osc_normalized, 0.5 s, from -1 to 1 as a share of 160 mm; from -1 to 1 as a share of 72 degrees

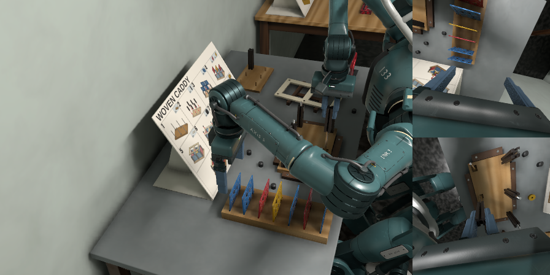R 246 39 158, 0 0 -100, 100 0 0, 18. L 417 398 215, 0 0 -100, 0 100 0, 110. Base. Camera 141 1118 954, 32 -70 -63, -93 -36 -8

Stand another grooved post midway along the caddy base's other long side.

[0.001, 0.001, -0.421, 0.000, 0.000, 0.000, 1.00, 0.000, 0.000, 0.000, 0.000, 0.000, 0.000, -1.00, 0.000, 0.000, 0.000]
